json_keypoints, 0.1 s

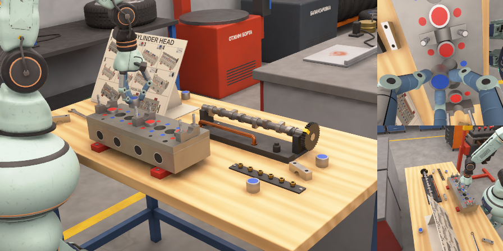R 260 -96 163, 2 0 -100, -73 68 -1, 28, tips 0 -22 145, 19 12 146, -18 10 146. Base. Camera -647 -1248 655, 65 66 -38, 69 -72 -6
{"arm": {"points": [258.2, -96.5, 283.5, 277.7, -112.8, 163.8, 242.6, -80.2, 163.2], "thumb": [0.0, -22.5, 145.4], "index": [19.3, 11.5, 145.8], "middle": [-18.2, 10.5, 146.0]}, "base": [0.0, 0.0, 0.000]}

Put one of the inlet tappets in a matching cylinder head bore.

{"arm": {"points": [241.3, -90.7, 272.5, 255.0, -101.6, 152.7, 229.4, -80.0, 152.4], "thumb": [0.0, 1.8, 131.9], "index": [-10.5, -5.9, 124.9], "middle": [12.8, -7.7, 124.0]}}
